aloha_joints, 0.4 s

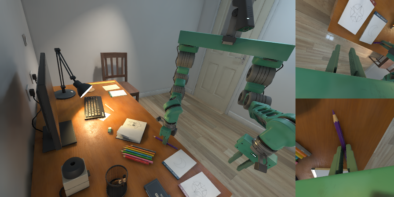R joints -12 -12 63 56 129 136 56, 476 -138 -4, 0 0 -100, -100 9 0, 11. L joints 0 17 76 15 139 145 -67, 560 173 133, -7 -26 -96, -25 -93 27, 26. Torso joints 245. Base. Camera 1071 -3 597, -80 -38 -47, -48 87 11
[0.000, 0.296, 1.327, 0.256, 2.421, 2.523, -1.168, 0.25, -0.203, -0.215, 1.097, 0.983, 2.250, 2.372, 0.969, 0.10, 0.245, 0.000, 0.000, 0.000]

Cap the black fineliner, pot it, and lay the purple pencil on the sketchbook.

[0.000, 0.298, 1.325, 0.256, 2.422, 2.522, -1.168, 0.25, -0.201, -0.220, 1.149, 0.970, 2.205, 2.434, 0.922, 0.00, 0.245, 0.000, 0.000, 0.000]
